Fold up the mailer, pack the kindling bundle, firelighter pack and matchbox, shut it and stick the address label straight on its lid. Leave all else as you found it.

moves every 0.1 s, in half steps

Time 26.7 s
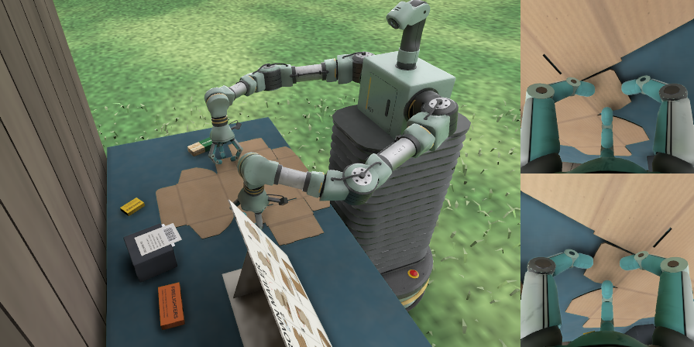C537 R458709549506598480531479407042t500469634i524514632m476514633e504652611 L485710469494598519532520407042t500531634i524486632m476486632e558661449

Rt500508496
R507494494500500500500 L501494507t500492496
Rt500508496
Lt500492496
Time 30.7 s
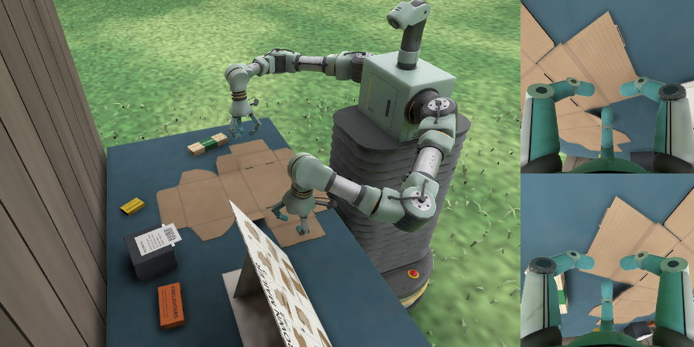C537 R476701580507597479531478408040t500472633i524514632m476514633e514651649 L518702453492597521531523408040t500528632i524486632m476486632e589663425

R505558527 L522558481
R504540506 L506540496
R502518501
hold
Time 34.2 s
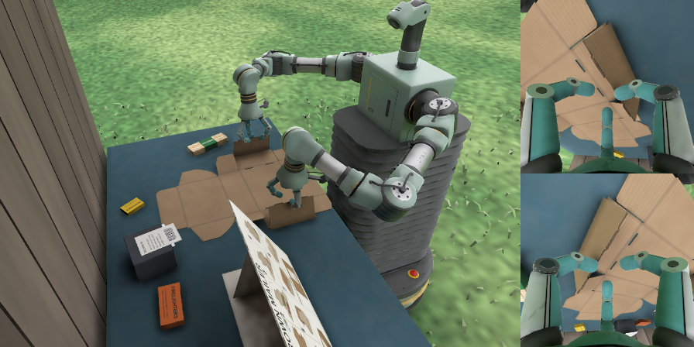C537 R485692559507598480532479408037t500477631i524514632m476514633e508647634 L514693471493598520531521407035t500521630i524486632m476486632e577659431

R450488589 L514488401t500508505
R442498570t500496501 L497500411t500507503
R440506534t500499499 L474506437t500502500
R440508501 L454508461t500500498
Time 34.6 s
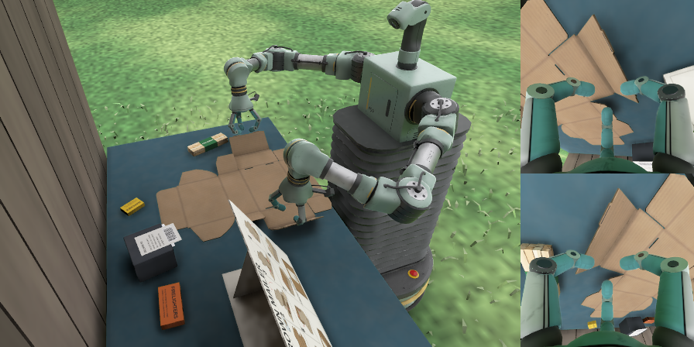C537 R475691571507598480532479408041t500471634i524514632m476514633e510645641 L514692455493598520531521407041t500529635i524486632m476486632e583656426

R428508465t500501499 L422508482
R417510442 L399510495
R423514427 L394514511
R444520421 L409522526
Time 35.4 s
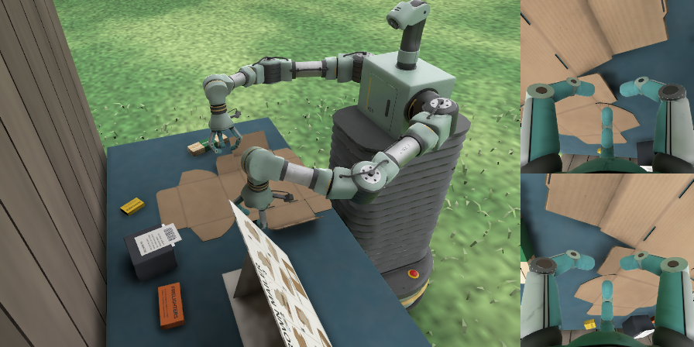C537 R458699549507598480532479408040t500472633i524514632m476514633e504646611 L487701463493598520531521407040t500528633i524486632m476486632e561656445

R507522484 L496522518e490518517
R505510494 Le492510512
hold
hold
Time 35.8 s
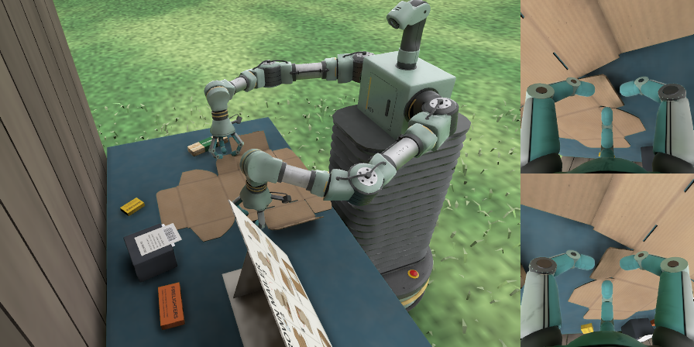C537 R459702547507598480532479408040t500472633i524514632m476514633e504648610 L487704465493598520531521407040t500528633i524486632m476486632e560658446

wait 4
R504496502
hold
L504498502
R504498502
hold
hold
R502508495 L499502506
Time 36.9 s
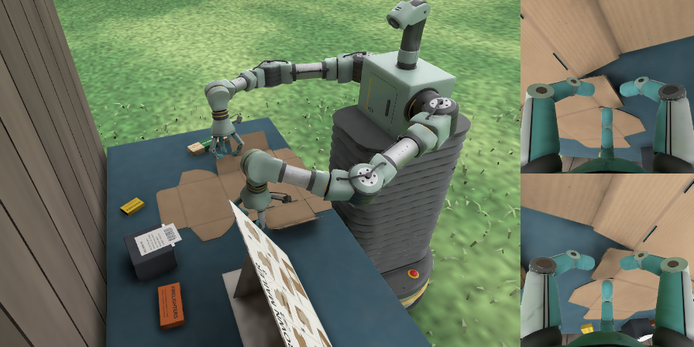C537 R459702547507598480532479408040t500472633i524514632m476514633e504648610 L487704465493598520531521407040t500528633i524486632m476486632e560659446

R502516486 L495506511
R505512480 L493504515
R507498479 L493496519
R512480475 L494476528
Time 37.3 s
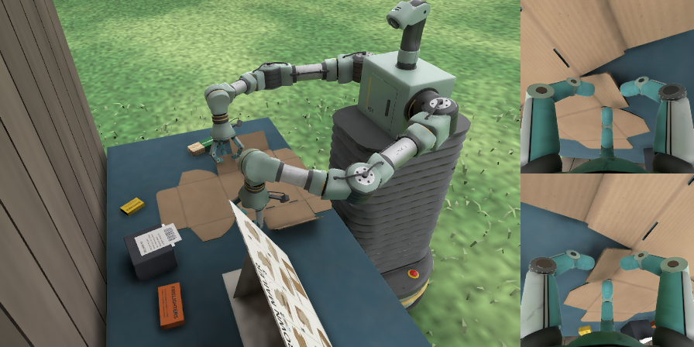C537 R460704544507598480532479407040t500472633i524514632m476514633e504649608 L485705467493598520531521407040t500529633i524486632m476486632e559659448

R517466464 L491460540
R520458452498500499500 L487452553502500501500t500499500
R522458442495500498500 L482456564505500502500
R526468433488500497500 L480468572512500503500
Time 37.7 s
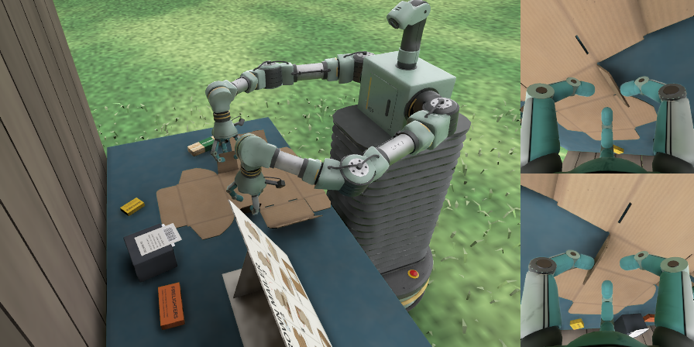C537 R463697534508597478531477408040t500471633i524514632m476514633e504646602 L482697477492597522531523408040t500529633i524486632m476486632e555655452

R527480427485500495500t500501499 L477482575515500505500
R529498427483500494500 L477496575517500506500t500499500
R528512429483500494500 L477512573517500506500
R526532435483500494500 L483532567517500506500t500499500
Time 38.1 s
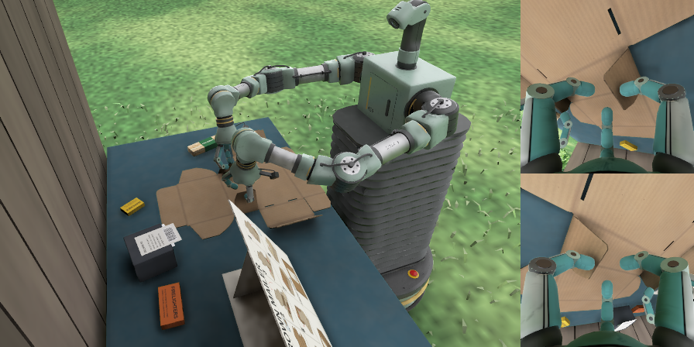C537 R467697521511594468530466411040t500472632i524514632m476514633e505648595 L477697490490594532530533411040t500528633i524486632m476486632e552657458

R522546442483500494500 L483546561516500507500t500499500
R517554457483500494500 L488554545516500507500
R513552471486500496500 L492552532515500507500
R508536486490502498500 L497536516
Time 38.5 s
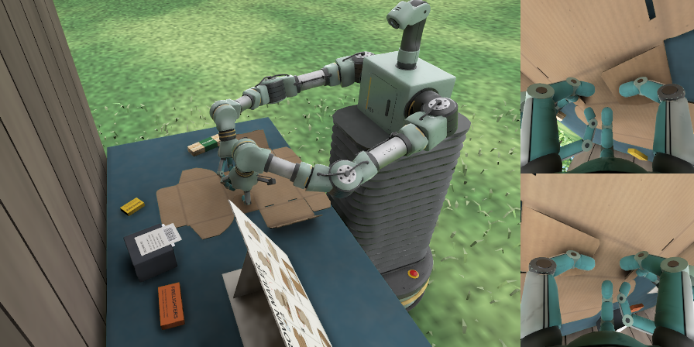C537 R470706513514590460529457414040t500472632i524514632m476514633e506657592 L475707498486590541529543414039t500527632i524486632m476486632e551666462

R506508496496502500500 L501508507
R502466510505500502500t500500501 L506460492493500497500
R498424523514500504500 L511420476485500493500
R495400544517500506500t500500501 L523400460483500494500
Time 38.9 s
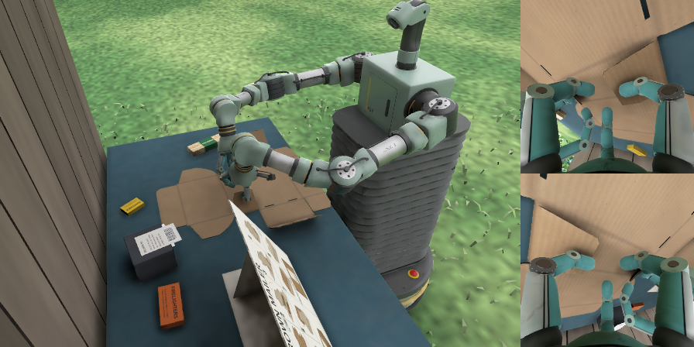C537 R469699515512592464530462412040t500472632i524514632m476514633e506654592 L475699496488593536530538412039t500527632i524486632m476486632e551662462

R501410564515500505500 L540412450485500495500t500501500
R509440590512500503500 L562438436488500497500
R516462609509500504500 L581460425491500496500e550490424
R525478624508500502500 L595478418493500497500e566506414
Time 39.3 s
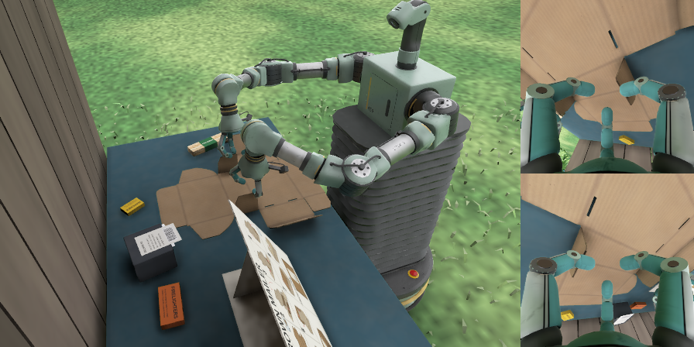C537 R471689532509595471531469410040t500473633i524514632m476514633e504645604 L487689484490595529531531410040t500528633i524486632m476486632e556654451

R535484626508500502500 L602484421495500498500e574512415
R555496615508500502500 L613496442493500497500
R578508599508498502500 L622508468493500497500
R598524578508498502500e522532591 L626524498491500496500
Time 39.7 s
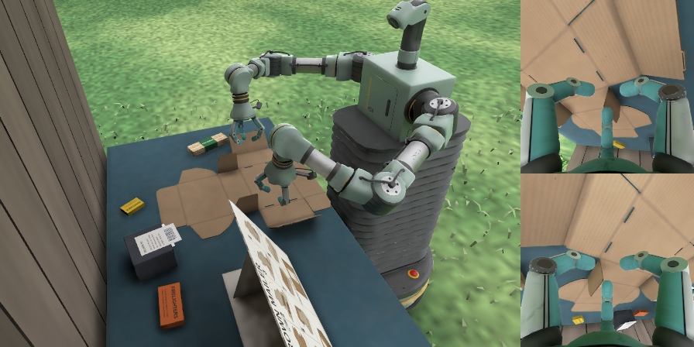C537 R481689552508597475531474409040t500473633i524514632m476514633e506645627 L507689474491597524531526409040t500528633i524486632m476486632e571658435

R610534563508500502500e523540579 L627534516493500497500
R614544554508500502500 L624544528494502495500
R611548551506500501500 L619550528495502496500
R604558547 L609558526497500497500
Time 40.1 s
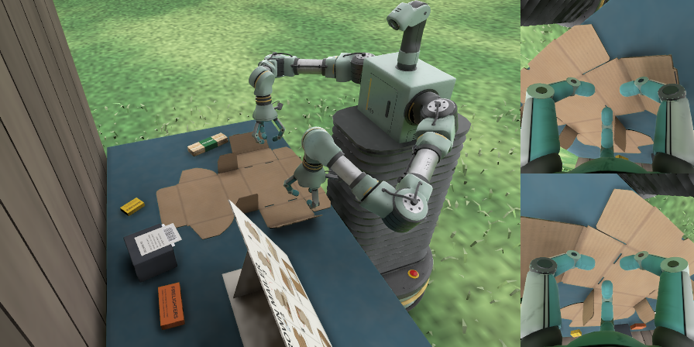C537 R501698562506598479531479407040t500473633i524514632m476514633e511652641 L529697478492598520531521407040t500528633i524486632m476486632e584666428

R588564543503500499500 L596564520
R560564527 L566564515
R534558513 L533558509
R512538503 L511538505
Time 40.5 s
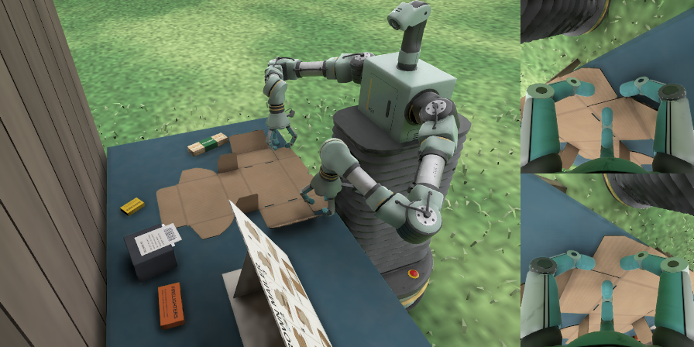C537 R511709567506598480531479407040t500473633i524514632m476514633e515660647 L540709481493598520532521408040t500528633i524486632m476486632e593675426

R504518500 L503518503
hold
hold
hold
R500498509 L500498509
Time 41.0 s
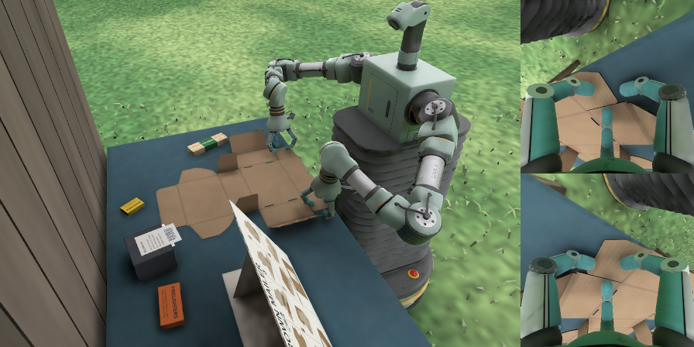C537 R511710567506598480531479407040t500473633i524514632m476514633e515661647 L540710481493598520532521408040t500528633i524486632m476486632e594676426

R500500515 L498500514
R500506515 L498508514
R502512510 L500512509
R503510497 L500510509
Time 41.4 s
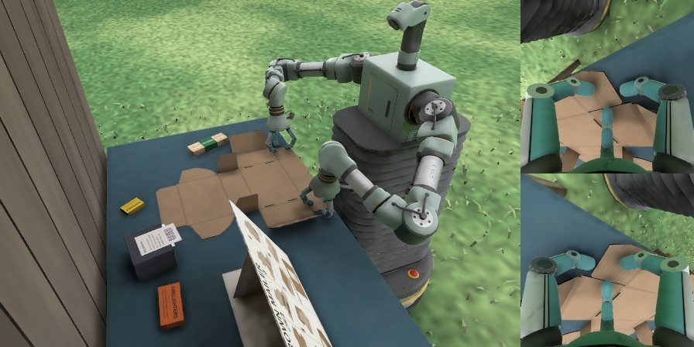C537 R511712569506598480531479407040t500473633i524514632m476514633e516662650 L540712483493598520532521407040t500528632i524486632m476486632e593677427

R506504487t500499500 L499504513
R509504480 L495502520500502500500
R509500480 L493500519t500500501
R507486484 L494486517
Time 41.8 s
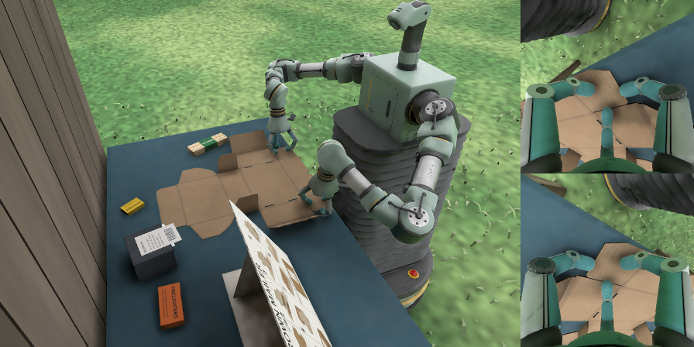C537 R512712566506598481531480407040t500471632i524514632m476514633e515662647 L539712485493598519531520407041t500529632i524486632m476486632e590678428

R507468485t500500501 L497466516
R511446476t500503500 L494446523t500497500
R516432465t500506499 L490432535t500494498
R521432448t500509498 L487434553502500501500
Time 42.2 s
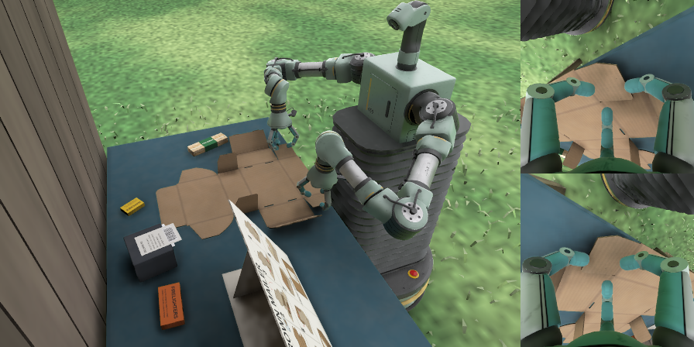C537 R512704563506598481531480407046t500463636i524514632m476514633e513658644 L538704488493598519532520407046t500537636i524486632m476486632e585673429

R526444433495498498500t500513496 L480444568505500502500t500488496
R530462419489498495500t500517495 L476464581512502503500t500484495
R534484412481498493500t500520495 L474484589517502506500t500482496
R532510411480500491500t500512499 L473508587522502506500t500490500
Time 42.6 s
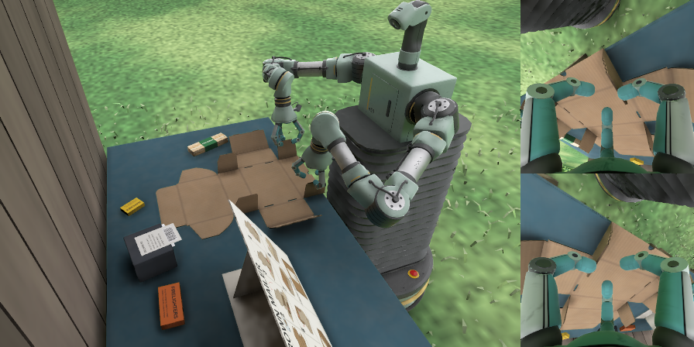C537 R517695551507597477531476408036t500479627i524514632m476514633e508655632 L534695501492597523531524408035t500521626i524486632m476486632e574670436

R530522419477500492500t500502503 L476520581522500506500t500499504
R529534427479500493500t500497504 L479534574521500507500t500503505
R526544437478500494500t500496504 L483544567521500507500t500504504
R520554452481500493500t500495503 L486552549519500507500t500505503e518578537
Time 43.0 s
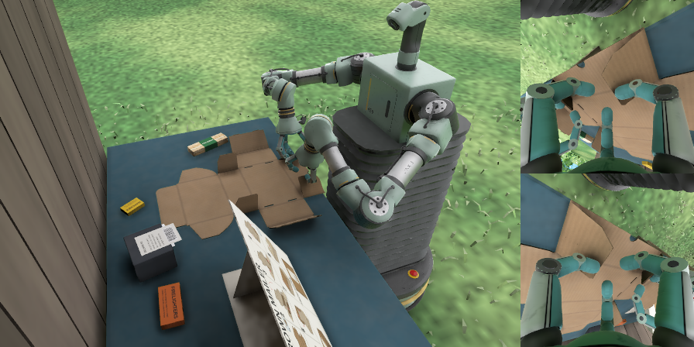C537 R521701537512593465530463412035t500479631i524514632m476514633e508665625 L529701514488593535529537412036t500521631i524486632m476486632e570681445

R513554466485500495500t500495503 L491554533515498505500t500505503
R508536482490500498500t500495502 L496538518509498504500t500505502
R504510495t500496501 L499510506t500504501
R500464509505500502500t500496501 L504464491494500499500t500504501
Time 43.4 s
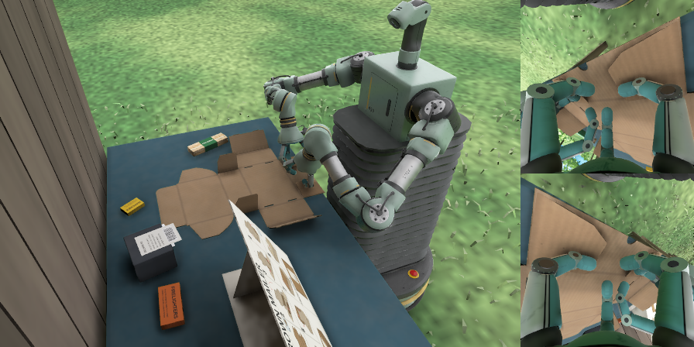C537 R523707533513590459529457415039t500474633i524514632m476514633e510672624 L528707519486590541529543415039t500526633i524486632m476486632e574690448

R494424522515498505500 L508422477485500495500t500504501
R486400526522492510500t500497500 L517404462477500496500e460384468
R482412525524482511500t500499499 L524416456472500498500t500500499e473382463
R478442514523472513500t500501499 L529448456471498502500e488406468
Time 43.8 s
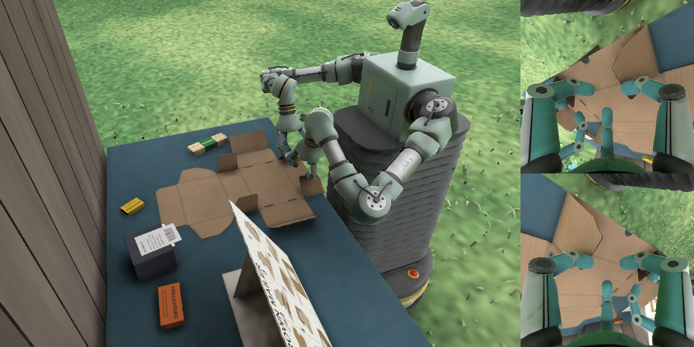C537 R520693537510595470535468412041t500470633i524514632m476514633e506658621 L530694513488595529530532410041t500530634i524486632m476486632e567673443

R476466504522466514500 L525472459470498504500e496424474
R475482497522462514500 L524490462471498506500t500499499e502434477
R475486493522462514500 L523494464471496506500e503438479
R475490493522462514500 L524496467473496507500e503440484
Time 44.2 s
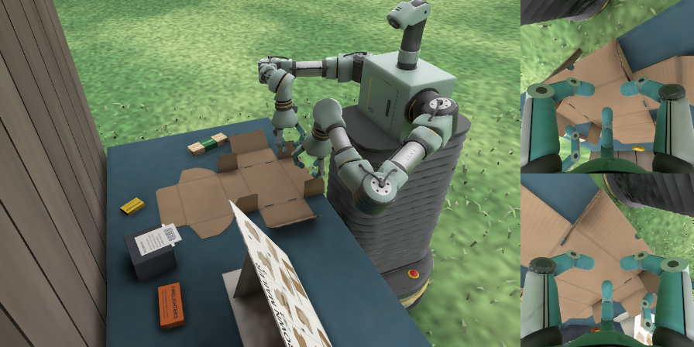C537 R515689538507599486556484419040t500472633i524514632m476514633e504645614 L534691505484598511531516406040t500528633i524486632m476486632e567660439

R474490490520464514500 L523496469473498507500e501442487
R463504479518468513500 L521500472474498508500e502448490
R449518461515474511500t500497500i503501500m497502500 L516502479477498512500e500462496
R434536441508484506500 L510506487484498517500
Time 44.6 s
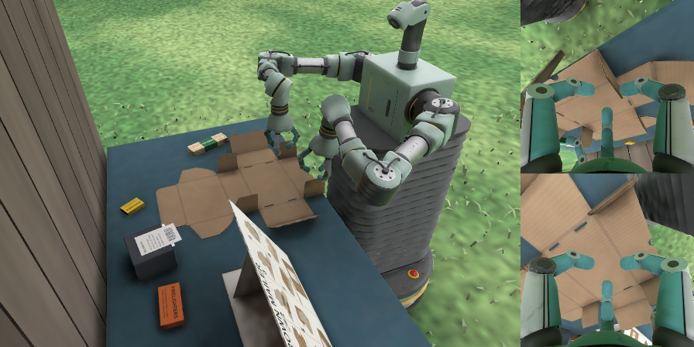C537 R508690534501600498573498431041t500471633i525514632m475514633e504637605 L537691499478598495532502405040t500528632i524486632m476486632e568650437

R431550433 L507510494490500517500
R450538451501498503500 L504506500494500513500
R476518476
L503498503
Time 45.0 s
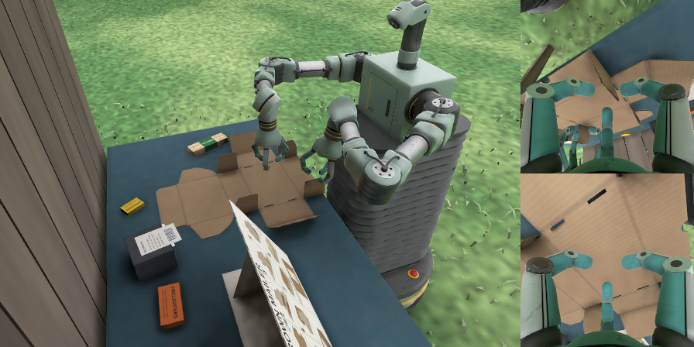C537 R499697525500600501575500434046t500469633i527515632m473516633e505639595 L538692498470595490532500405040t500528632i524486632m476486632e567649437

hold
hold
hold
hold
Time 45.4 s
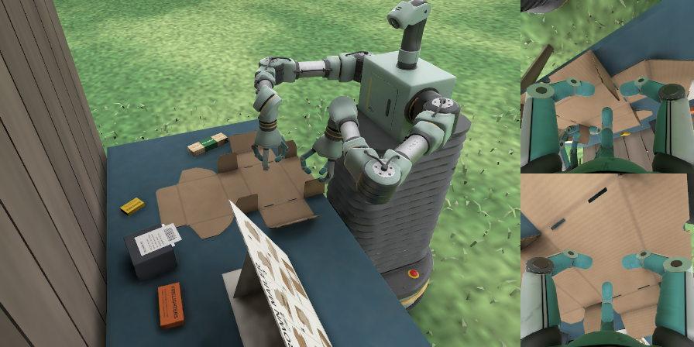C537 R499697525499600500575501434046t500469633i527515632m473516633e505639595 L538692498470595490532500405040t500528632i524486632m476486632e567649437

hold
L501500503
hold
hold
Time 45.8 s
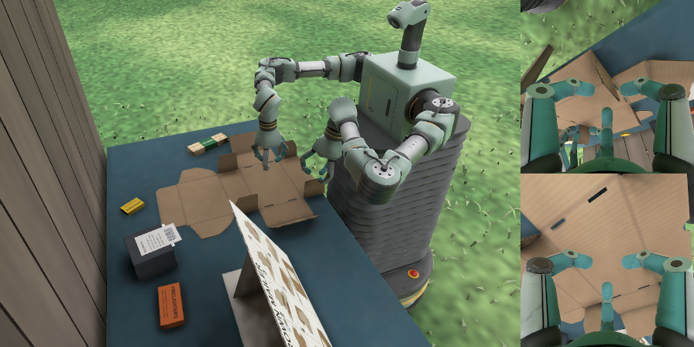C537 R499697525499600500575501434046t500469633i527515632m473516633e505639595 L538693498470595490532500405040t500528632i524486632m476486632e567649437

hold
R492516494t500499501i501501501m499501501 L496510498t500497500i497501500m503502500
R482532487t500497502i503502503m497502503 L493522497t500498499i497501499m502501499
R475546482 L489532495t500497500i497501500m502501500
R475546482500502500500m498501502 L487534494500502500500t500496500i496502500m504502500
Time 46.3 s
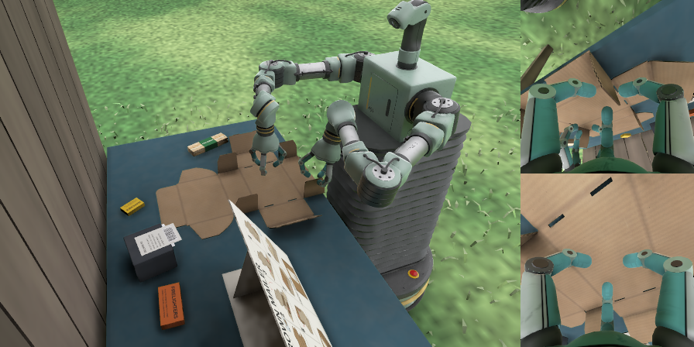C537 R496702523500600500575500434051t500467634i529516635m471517635e505642592 L536696498471595490532500405036t500526632i522487632m477487632e568652437

R482542485i501501501 L493528497m503502501
R492538494 L497520501t500493501i496502501m503502501
R498532499 L501512503t500497500i496502500m504502500
R502526501t500499501 L501508503t500494500i496502500m504503500
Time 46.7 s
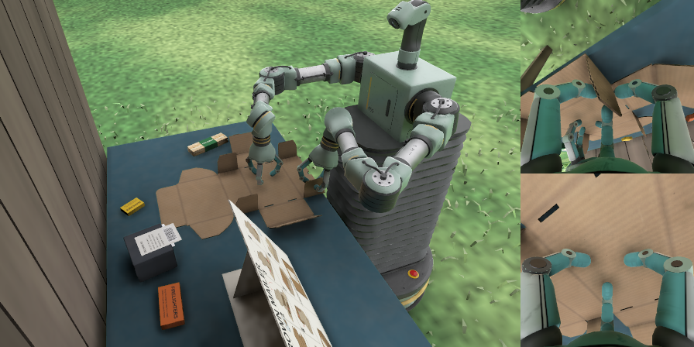C537 R493709521500600500575500433053t500466635i530517635m470517635e506647590 L535701497471595490531500405026t500520633i518489633m481489633e569655437

R502520501 Lt500497500i496503500m504503500
R502514501 Lt500493500i496503500m504503500
R501512503 Lt500497500i496503500m504502500
R501516503 Lt500496500i496502500m504502500
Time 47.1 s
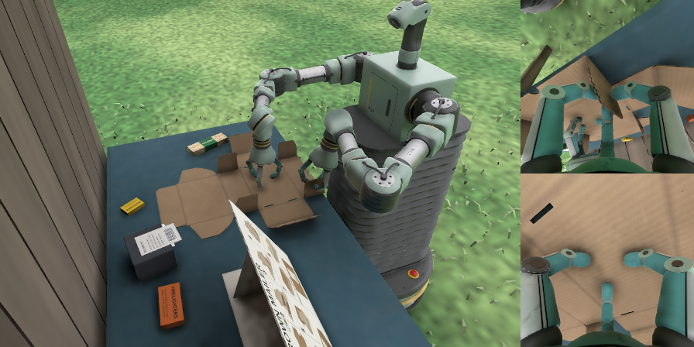C537 R493712521499600500575500433053t500465635i530517635m470517635e506649590 L535701497470595490531500405015t500514633i514492633m486492633e569656436

R501522503t500500501 Lt500496500i496502500m504502500
R501524503 Lt500496500i496502500m504502500
R501524503i500500502m499500502 Lt500495500i495503500m504502500
Rt500500502 L497498501501500498500t500501500m504502500
